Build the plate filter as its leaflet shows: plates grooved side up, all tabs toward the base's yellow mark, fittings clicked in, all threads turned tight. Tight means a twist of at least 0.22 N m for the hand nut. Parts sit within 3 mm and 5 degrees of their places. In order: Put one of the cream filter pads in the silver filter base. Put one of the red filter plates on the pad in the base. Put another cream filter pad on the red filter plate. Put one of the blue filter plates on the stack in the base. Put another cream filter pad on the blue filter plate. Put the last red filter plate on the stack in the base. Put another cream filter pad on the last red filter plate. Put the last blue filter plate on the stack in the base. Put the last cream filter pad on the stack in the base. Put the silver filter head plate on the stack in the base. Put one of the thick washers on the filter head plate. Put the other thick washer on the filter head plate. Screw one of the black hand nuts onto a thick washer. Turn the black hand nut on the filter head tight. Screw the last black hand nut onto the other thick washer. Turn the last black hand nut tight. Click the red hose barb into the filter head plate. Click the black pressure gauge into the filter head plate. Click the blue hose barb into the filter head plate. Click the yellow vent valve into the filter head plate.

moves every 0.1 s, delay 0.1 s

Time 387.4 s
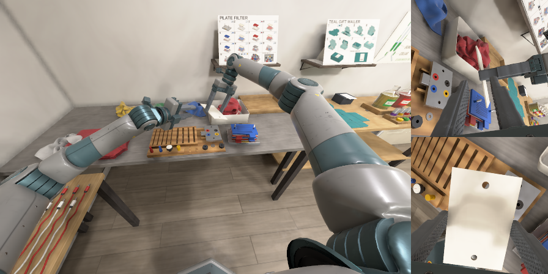C541 R510607423466593489576535555099e574551357 L477588399551535578544411512034e380589296 E482541

R581522498516454486500 L435465522
R581522497514453485500 L435465523
R579522498511454485500 L434465523
R575522498510456486500e530501489 L435465523
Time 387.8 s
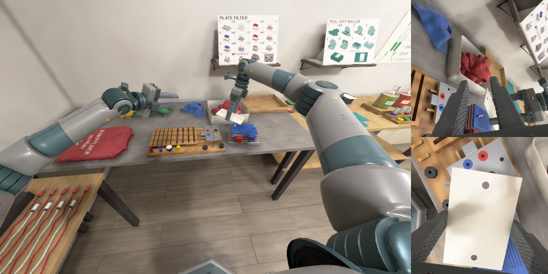C541 R536614424485599494541512590099e587552353 L457577407551535578544411512034e369576292 E482541

R560523499507465488500e524504489 L435465523
R543524499505474491500 L435465523
R523522499 L435465523
R510517499501493497500 L435466523
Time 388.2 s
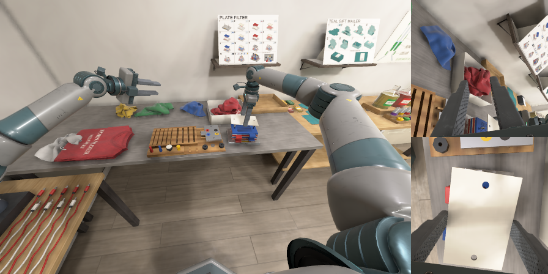C540 R555622424498600499505501600099e597552350 L435566415552535578544411512034e364566289 E482541

R503510499 L437467522
L441468520
R500500498 L453474516
L466481511
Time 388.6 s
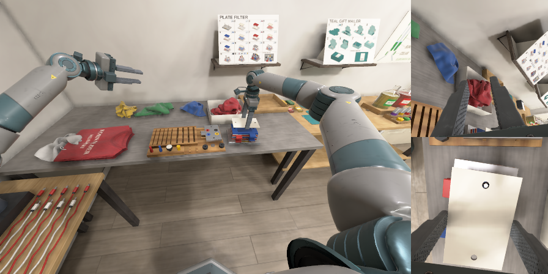C541 R557626424500600499501501600099e598554349 L415555422552535578543411512034e365561290 E482541

L481489506
hold
hold
hold
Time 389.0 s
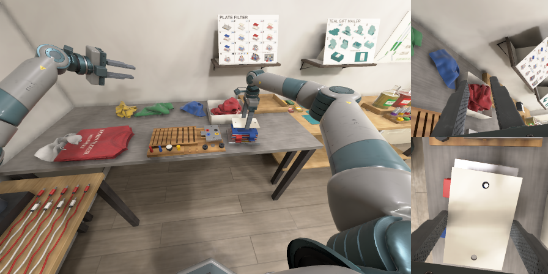C541 R557626424500600499501501600099e598554349 L409552425552535578543411512034e367558292 E482541

hold
R500501499501500500500
R501503499
R501507499
R501511499
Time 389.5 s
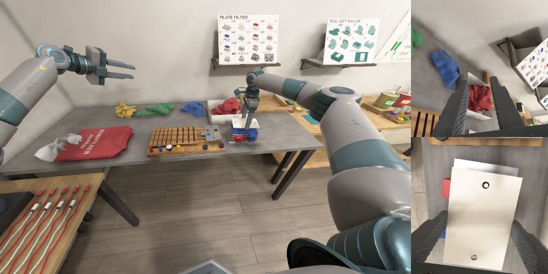C541 R557626424500600500501500600099e598555349 L409552425551535578543411512034e367558292 E482541

R500518499
R500522499
R500520499
R500515499
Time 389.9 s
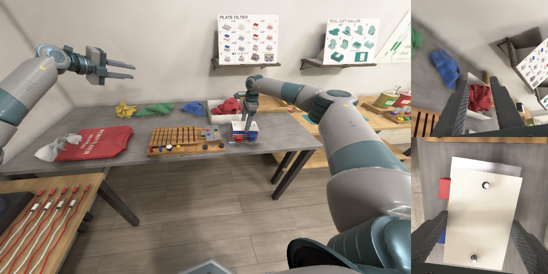C541 R557632424500600500501500600099e598557349 L409552425551535578543411512034e367558292 E482541

hold
hold
hold
R499499498
hold
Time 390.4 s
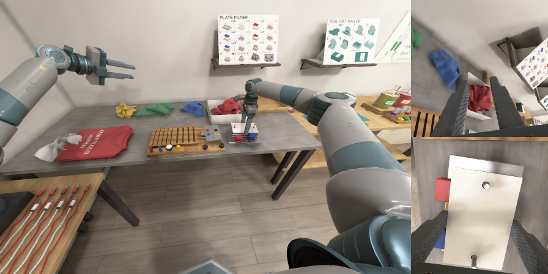C541 R557636424500600500501500600099e598559349 L409552425551535578543411512034e367558292 E482541

hold
R500499499500500500515
hold
hold
hold
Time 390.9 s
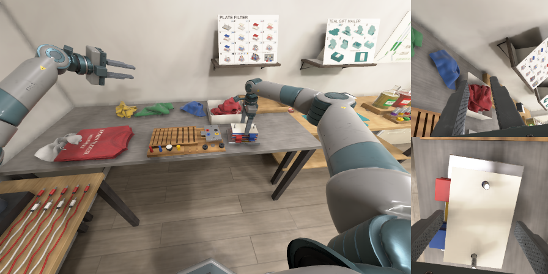C541 R557636424500600500501500600114e598559349 L409552425551535578543411512034e367558292 E482541

R499495498
R499488498
R496478498501502501500
R491469497503506501500
R480469495506515503506
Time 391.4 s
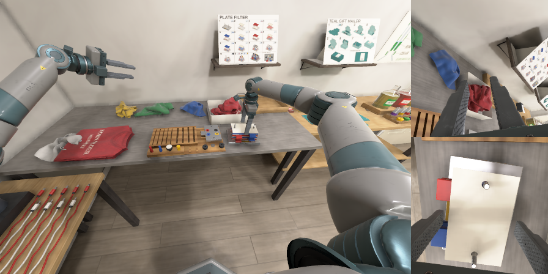C541 R557633424500600500502500600114e598558349 L409552425551535578543411512034e367558292 E482541

R465477492509525505500
R453488490512535506500
R446496489514540507500
R442500488515543509500e496500502
